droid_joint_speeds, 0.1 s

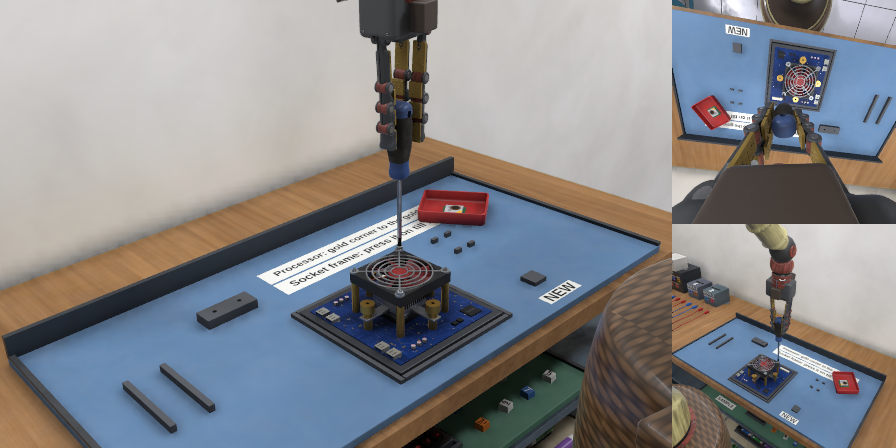R joints -11 2 30 100 0 48 168, 521 101 255, 0 0 -100, -40 92 0, 31. Torso joints 256. Camera -304 622 596, 80 -41 -43, -48 -88 -4

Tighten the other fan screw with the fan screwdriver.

[0.00, -0.03, -0.03, 0.00, 0.00, 0.06, 0.00, 0.83, 0.000]
